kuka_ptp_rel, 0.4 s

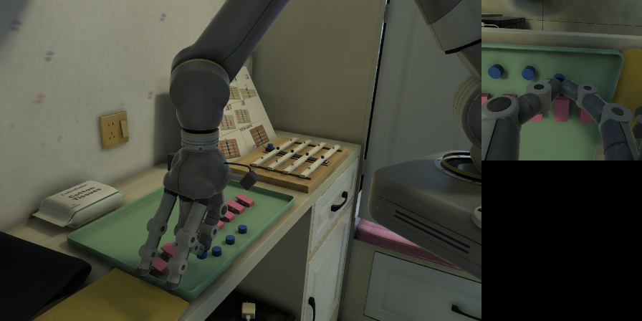R joints -40 28 23 118 -29 43 -54, 291 410 57, 0 1 -100, -48 88 1, 0, tips 0 -12 176, 30 110 168, 0 8 178, -30 109 169. Torso joints 756. Base. Camera -228 649 418, 80 -49 -34, -51 -86 2

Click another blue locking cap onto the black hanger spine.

PTP_REL {A1 8.96, A2 -6.32, A3 0.82, A4 2.13, A5 3.41, A6 4.08, A7 -12.53}
SET_index({index_x 0.0, index_y -9.3, index_z 5.6})
SET_ring({ring_x 0.0, ring_y -3.7, ring_z 1.9})
